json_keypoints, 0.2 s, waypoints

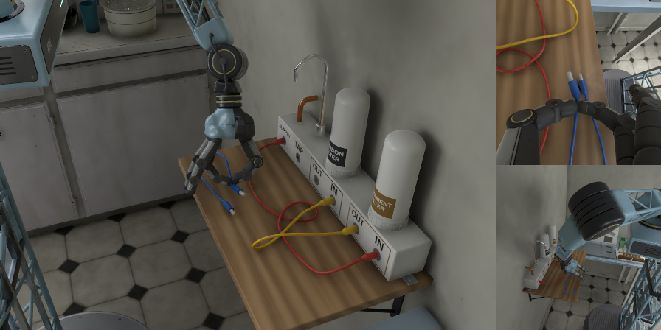R 475 66 927, -8 -47 -88, -100 -1 9, 0, tips 0 -13 158, 30 98 175, 0 7 162, -30 97 175. Camera 329 -821 1649, 16 78 -60, 98 -20 0
{"arm": {"points": [484.6, 122.5, 1032.3, 485.0, 65.9, 926.0, 465.1, 65.8, 927.9], "thumb": [0.0, -13.3, 157.8], "index": [30.3, 97.7, 175.3], "middle": [0.0, 7.2, 162.0], "ring": [-30.3, 97.1, 175.2]}}

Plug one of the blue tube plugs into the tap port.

{"arm": {"points": [478.3, 125.1, 1062.7, 489.6, 69.7, 956.5, 469.7, 67.3, 957.5], "thumb": [0.0, 3.2, 147.8], "index": [30.3, 90.8, 178.3], "middle": [0.0, -20.8, 141.0], "ring": [-30.3, 88.8, 178.6]}}
